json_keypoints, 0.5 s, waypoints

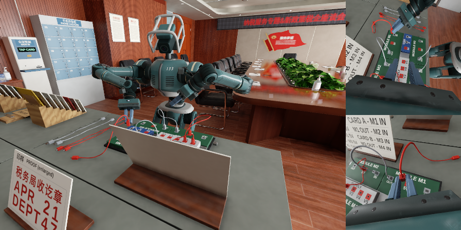R 506 18 154, 60 36 -71, 51 -86 -1, 15. L 431 249 268, 0 -73 -69, -100 0 0, 30. Base. Camera 1093 584 512, -82 -43 -38, -46 89 -1
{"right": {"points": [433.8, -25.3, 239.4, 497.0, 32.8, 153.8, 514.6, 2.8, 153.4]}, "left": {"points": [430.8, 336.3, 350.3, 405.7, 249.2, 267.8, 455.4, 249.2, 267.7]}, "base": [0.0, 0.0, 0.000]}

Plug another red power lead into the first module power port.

{"right": {"points": [433.2, -24.3, 159.3, 501.4, 26.9, 74.3, 511.4, 9.6, 74.3]}, "left": {"points": [430.8, 336.4, 350.4, 405.7, 249.3, 268.0, 455.5, 249.3, 267.9]}, "base": [-0.1, 0.0, 0.000]}
